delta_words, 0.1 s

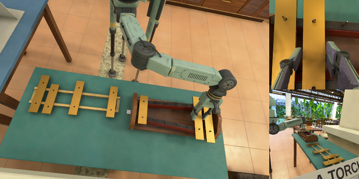R 440 727 187, -4 91 -41, -100 0 10, 48. Base. Camera 1592, 12 91 40, 99 -13 0

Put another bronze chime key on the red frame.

R down 1 tipaway 0 open 10 B500500500
